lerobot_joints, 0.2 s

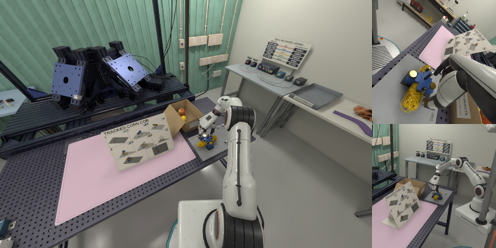R joints 11 58 63 -119 -101 75, 664 -21 82, -1 1 -100, -42 91 1, 60, tips 23 11 177, 21 121 178, 9 62 105, -14 57 94, -30 55 85. Torso joints 579. Base. Camera 24 154 848, 71 -2 -71, -3 -100 0
{"j1.pos": 11.4, "j2.pos": 58.1, "j3.pos": 63.4, "j4.pos": -118.8, "j5.pos": -101.0, "j6.pos": 75.2, "grip.pos": 44, "thumb_x.pos": 22.9, "thumb_y.pos": 10.6, "thumb_z.pos": 177.2, "index_x.pos": 21.4, "index_y.pos": 121.1, "index_z.pos": 178.2, "middle_x.pos": 9.0, "middle_y.pos": 62.3, "middle_z.pos": 105.2, "ring_x.pos": -14.2, "ring_y.pos": 57.1, "ring_z.pos": 93.6, "little_x.pos": -30.4, "little_y.pos": 55.1, "little_z.pos": 84.8, "t1.pos": 578.8, "forward.pos": 0.0, "left.pos": 0.0, "turn_left.pos": 0.0}

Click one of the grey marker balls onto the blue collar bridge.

{"j1.pos": 13.0, "j2.pos": 57.3, "j3.pos": 63.1, "j4.pos": -116.0, "j5.pos": -103.1, "j6.pos": 78.7, "grip.pos": 34, "thumb_x.pos": 21.4, "thumb_y.pos": 20.3, "thumb_z.pos": 177.2, "index_x.pos": 21.4, "index_y.pos": 110.2, "index_z.pos": 178.2, "middle_x.pos": 9.1, "middle_y.pos": 62.3, "middle_z.pos": 105.4, "ring_x.pos": -14.3, "ring_y.pos": 57.0, "ring_z.pos": 93.7, "little_x.pos": -30.8, "little_y.pos": 55.9, "little_z.pos": 83.9, "t1.pos": 578.8, "forward.pos": 0.1, "left.pos": 0.1, "turn_left.pos": 0.0}
